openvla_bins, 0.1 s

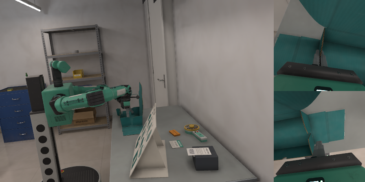R -70 191 1728, 9 97 22, 8 21 -97, 0. L -42 192 2048, 64 74 20, 8 20 -98, 2. Base. Camera 647, -9 -97 -21

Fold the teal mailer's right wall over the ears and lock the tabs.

135 131 113 128 128 128 0 128 128 128 128 128 128 0 128 128 128
